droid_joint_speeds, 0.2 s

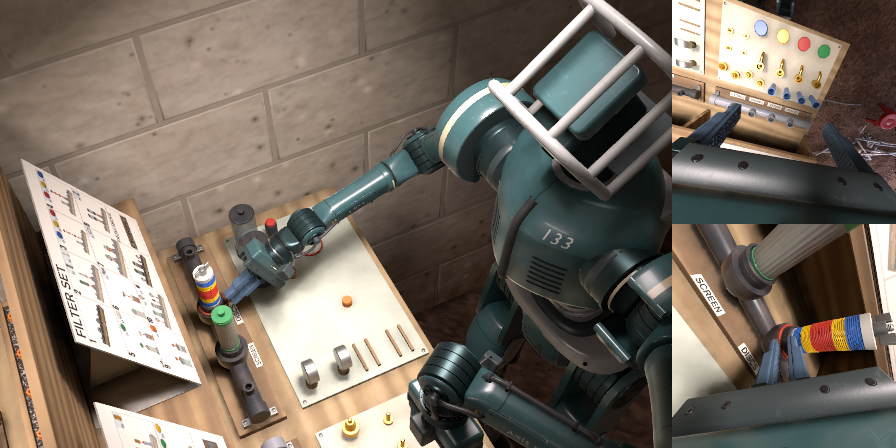R joints -10 37 -2 96 -152 24 -66, 504 -401 95, 86 1 -51, 49 -24 84, 11. L joints 113 50 -94 111 109 -97 62, 406 199 413, 0 0 -100, 0 100 0, 110. Torso joints 489. Base. Camera 721 586 1530, -27 -57 -78, -88 48 -5

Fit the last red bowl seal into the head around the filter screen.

[-0.23, 0.04, 0.17, 0.28, -0.02, 0.10, 0.06, 0.90, 0.00, 0.00, 0.00, 0.00, 0.00, 0.00, 0.00, 0.00, 0.000, 0.000, 0.000, 0.00]
